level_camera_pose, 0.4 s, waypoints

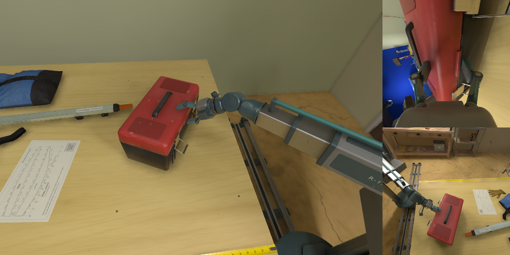R 1 618 624, -77 58 26, 55 81 -19, 70. Base. Camera 775, 4 75 67, 100 -5 0
R500655406423558526555581481070 B500500500

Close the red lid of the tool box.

R500660406424559526556581481070
